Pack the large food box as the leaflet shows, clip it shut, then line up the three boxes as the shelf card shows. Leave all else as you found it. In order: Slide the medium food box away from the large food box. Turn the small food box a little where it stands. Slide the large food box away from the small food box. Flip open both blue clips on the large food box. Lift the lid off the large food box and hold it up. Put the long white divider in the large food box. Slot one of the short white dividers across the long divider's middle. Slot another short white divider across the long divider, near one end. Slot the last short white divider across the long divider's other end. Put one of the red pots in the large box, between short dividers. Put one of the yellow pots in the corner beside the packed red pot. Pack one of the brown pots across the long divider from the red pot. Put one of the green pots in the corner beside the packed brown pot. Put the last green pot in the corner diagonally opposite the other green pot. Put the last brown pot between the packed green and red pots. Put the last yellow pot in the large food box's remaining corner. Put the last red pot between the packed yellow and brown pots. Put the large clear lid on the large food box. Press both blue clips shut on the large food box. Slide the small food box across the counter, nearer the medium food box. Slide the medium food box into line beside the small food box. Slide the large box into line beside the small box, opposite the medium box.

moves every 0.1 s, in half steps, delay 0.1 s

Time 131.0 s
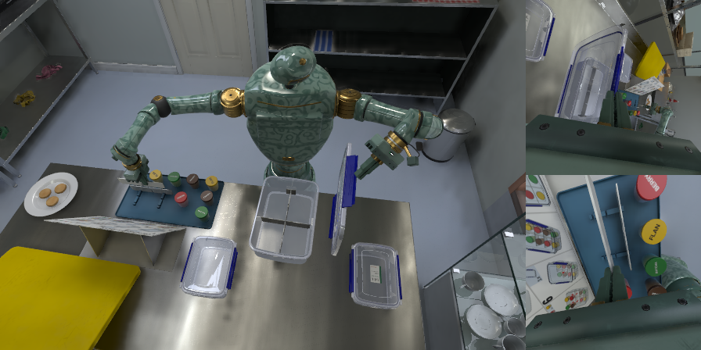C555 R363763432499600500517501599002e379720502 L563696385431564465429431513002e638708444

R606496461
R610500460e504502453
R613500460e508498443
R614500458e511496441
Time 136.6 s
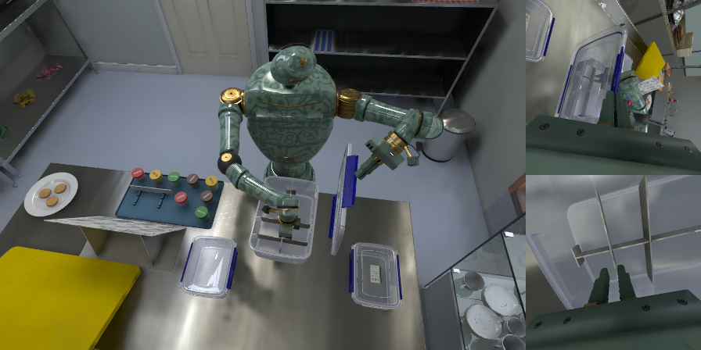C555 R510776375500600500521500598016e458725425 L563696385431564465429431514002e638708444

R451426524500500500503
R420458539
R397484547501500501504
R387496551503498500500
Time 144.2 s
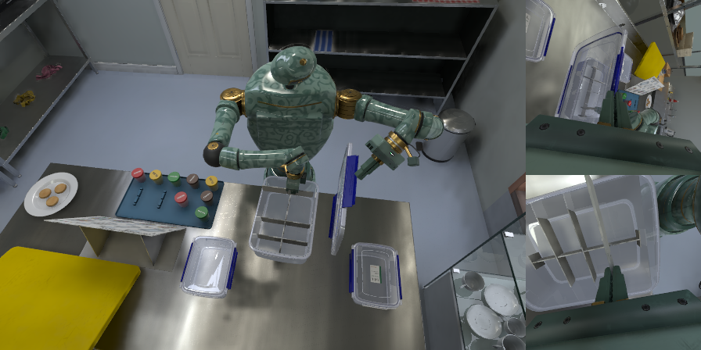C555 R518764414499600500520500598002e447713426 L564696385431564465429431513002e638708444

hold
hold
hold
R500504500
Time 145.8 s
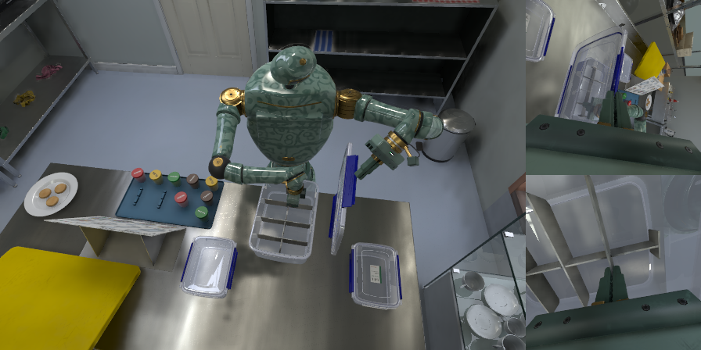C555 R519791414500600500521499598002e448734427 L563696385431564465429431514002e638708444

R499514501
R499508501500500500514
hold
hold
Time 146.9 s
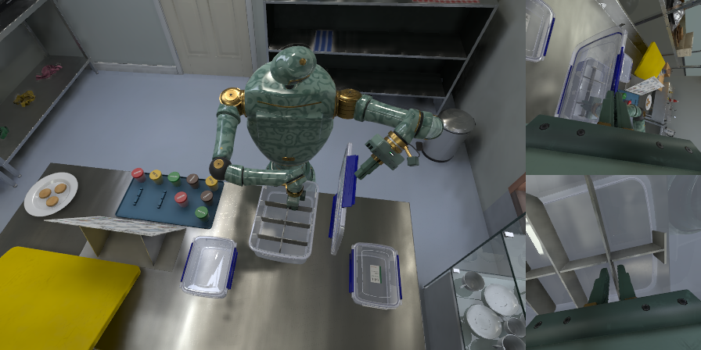C555 R519794414500600501521499598016e448737427 L563696385431564465429431514002e638708444

R499394501e499428490
R499378501e499416493
R496382501500498500505e497414497
R476400504500496500500e479426504
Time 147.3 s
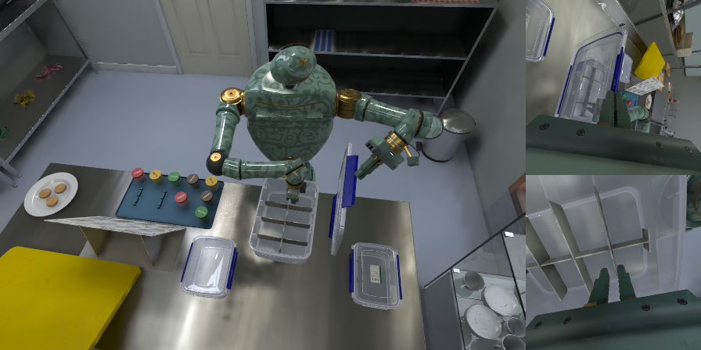C555 R518776414501600500521500598016e447724426 L563696385431564465429431514002e638708444

R451424507501492501511e456448510
R419454510501486501500
R394480513500480500511
R383494516500478500500
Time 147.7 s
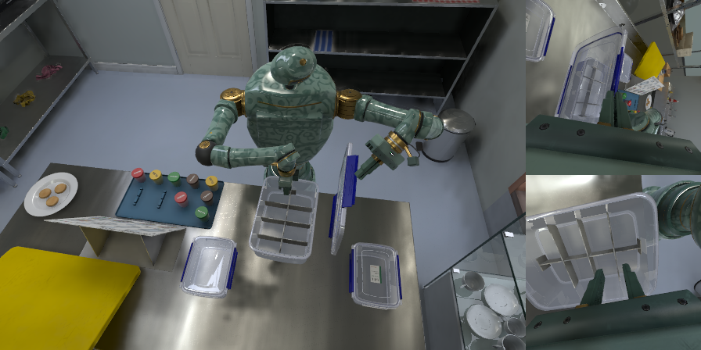C555 R508760415500600500514500599032e437713428 L563696385431564465429431514002e638709444

R377500516501478501512
R377500516501478501500e394522559
R378500518500478503511e400522567
R377500519500478503500e408520575
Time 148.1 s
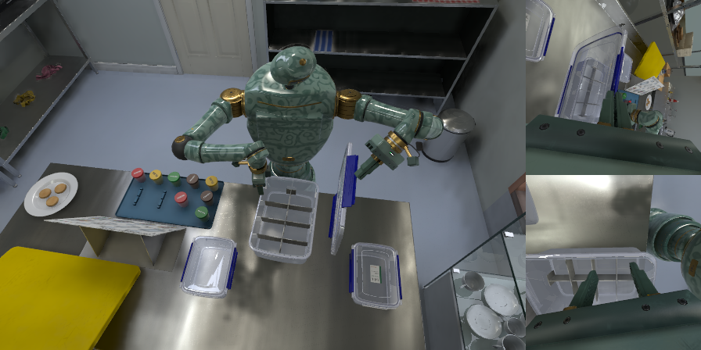C555 R482759419501600500497500600055e413716439 L563696385431564465429431514002e638708444

R377500522501476501512e413520585
R378500523501476501500e420520592
R377500525500478503507
R379500526500478503500
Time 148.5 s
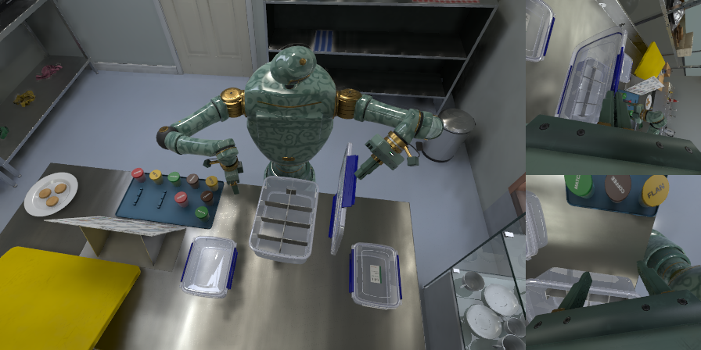C555 R455759424501600500480500598078e393721458 L563696385431564466429431514002e638709444

R380500530501476501500
R381500532501476501500
R380500533500476503500
R380500536500476503500
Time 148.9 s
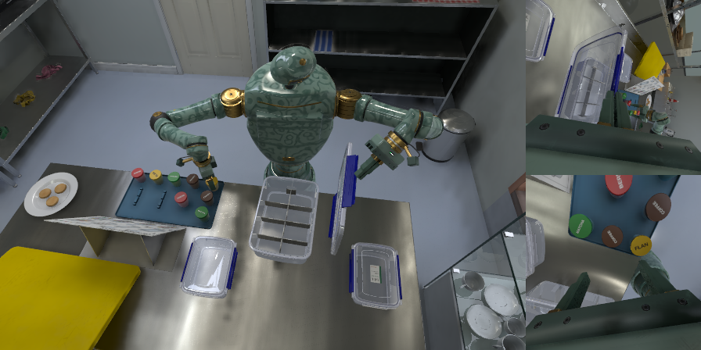C555 R429759430501600500462500593085e382722482 L563696385431564465429431514002e638709444

R381500537500478503500
R383500539500478503500
R383500539499476501500
R383500542500476500500
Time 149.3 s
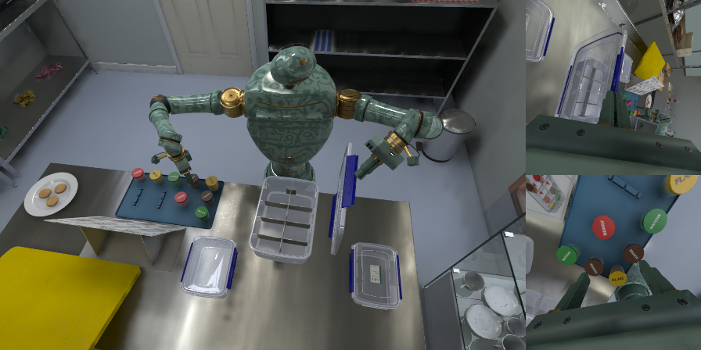C555 R403759438501600500446500584085e379719505 L563696385431564465429431514002e638709444

R384498543501476501500
R384498543500476503500e507496547
R384500543500476503500e506506537
R384500543500476503500
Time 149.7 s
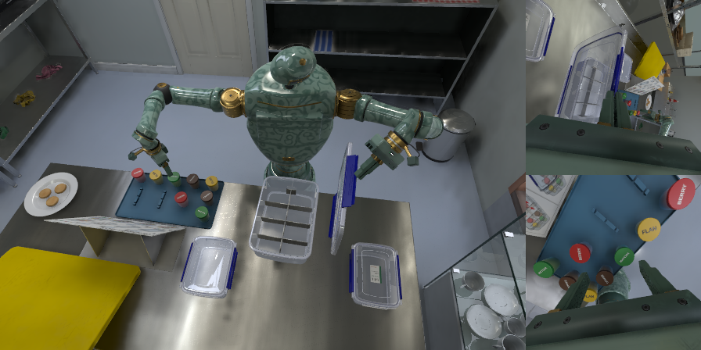C555 R378759448501600500431500573085e381716519 L563696385431564465429431514002e638709444

R384502543500478503500
R386506542500478503500
R388514539499480501500
R400536533500486500500
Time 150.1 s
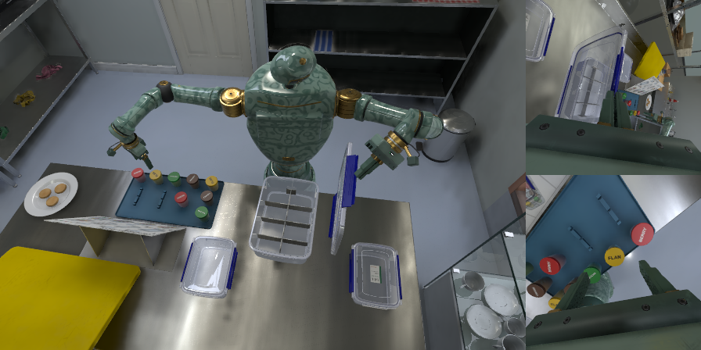C555 R353760457501600500419501559085e382717522 L563696385431564465429431514002e638708444

R417554527500492503500
R451538516
R483512506
R499500501500500503500
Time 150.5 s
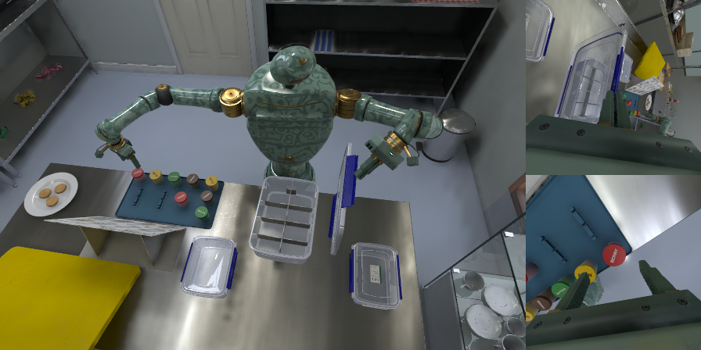C555 R335769463501600500415501553085e381719519 L563696385431564465429431513002e638708444

hold
R500500500
hold
R500500500500500500493
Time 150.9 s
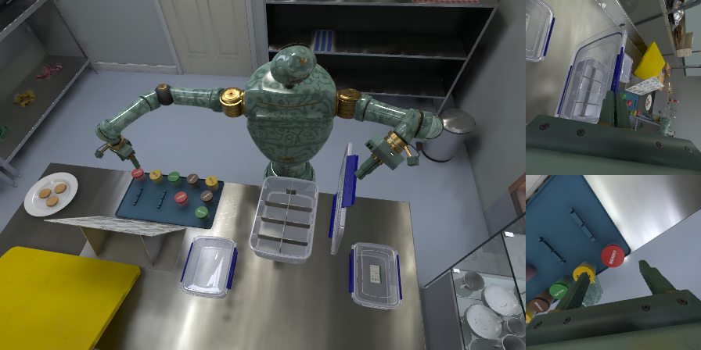C555 R335769463500600500415500553085e381719519 L563696385431564465429431513002e638708444

R500524500
R500554497500500500497
R499566496
R499564499
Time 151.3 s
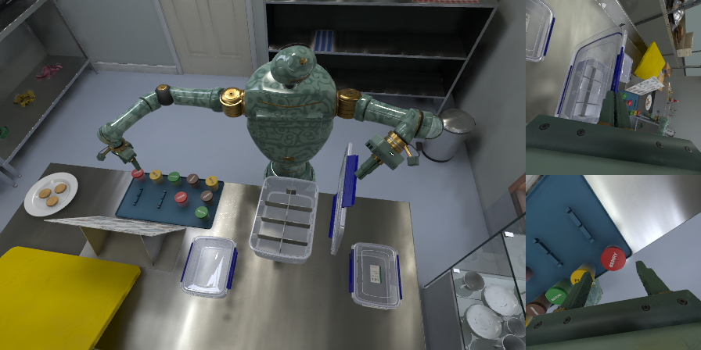C555 R335775463500600500415500553075e381719519 L563696385431564465429431514002e638708444

R500562500
R499556501500500503500
R499538501
R501518501500500500474
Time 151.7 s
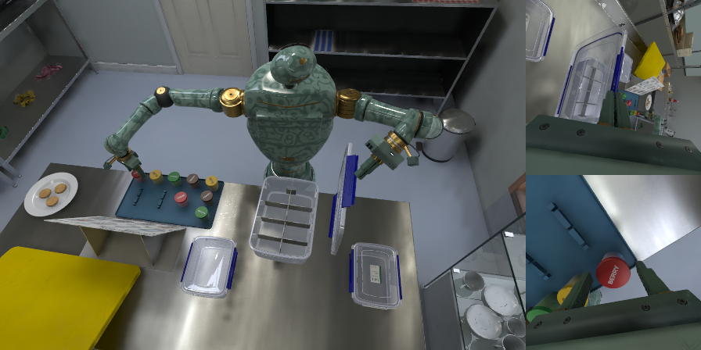C555 R335789463500600501415499553075e380720517 L563696385431564465429431514002e638708444

R501506501
hold
hold
hold
R499500501499500501492
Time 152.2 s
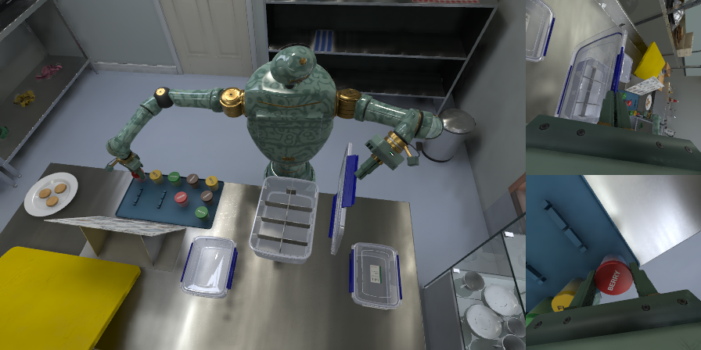C555 R335792463500600501415499553054e380720516 L563696385431564465429431514002e638708444

hold
R499500501500500500500
hold
hold
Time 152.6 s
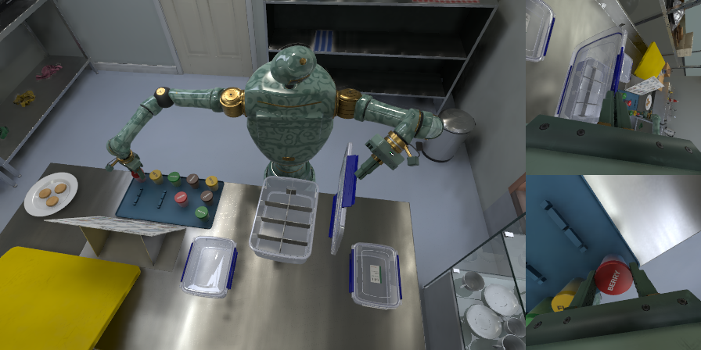C555 R335791463500600500415500553054e380720517 L563696385431564465429431514002e638708444

hold
R500448500e503502514
R501396501e504498518
R506378500e501494507
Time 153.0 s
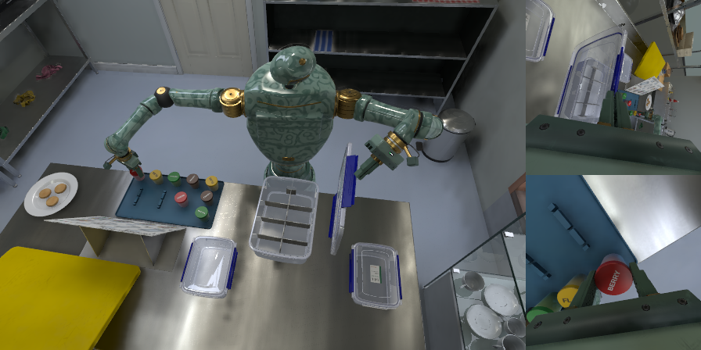C555 R335784463499600500415499553054e381720518 L563696385431564466429431513002e638708444

R511386497
R532412490501498499500
R558440481501496499500
R586466473500496500500
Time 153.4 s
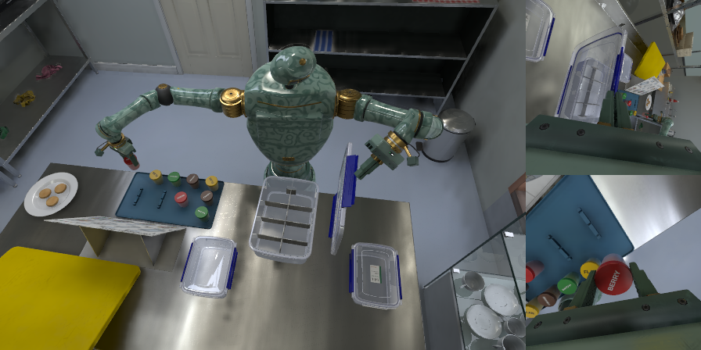C555 R340762461499600500415499552054e381719519 L563696385431564465429431514002e638708444

R609486467499494499500
R617496464500494497500
R619498463500494497500
R616498463500492497500e496504482
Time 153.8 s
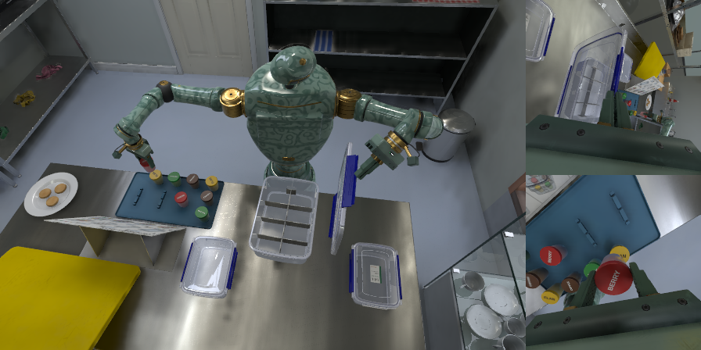C555 R363759453498600500413498549054e382717522 L563696385431564465429431514002e638708444

R617500464500492497500
R620500464500494497500
R620500464500494497500
R621498463500494497500
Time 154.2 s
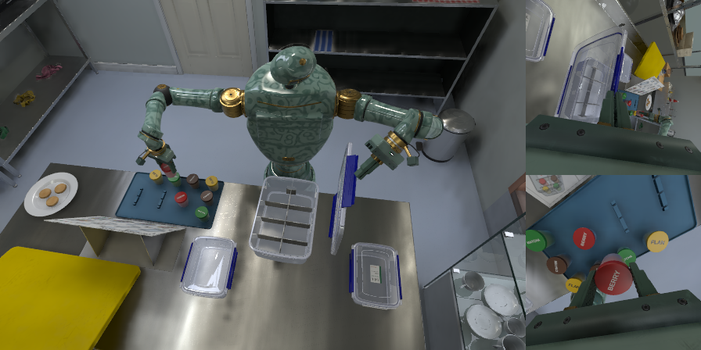C555 R389760445499600500410499544054e381717517 L563696385431564465429431513002e638708444

R620500464501494499500
R620500464501492499500
R619500465500492497500
R620498467499494499500e515508397
